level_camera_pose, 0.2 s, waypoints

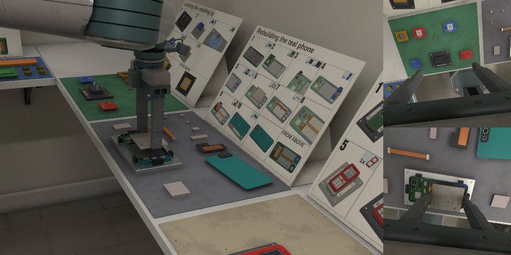R -79 435 1010, 0 100 0, 43 0 -90, 79. L -249 241 1429, 0 100 0, 39 0 -92, 128. Base. Camera 1314, 2 38 93, 100 -4 0
R480609502500600500543500410079 L438560607500600500539500408128 B500500500

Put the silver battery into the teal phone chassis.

R479611506500600500542500409076
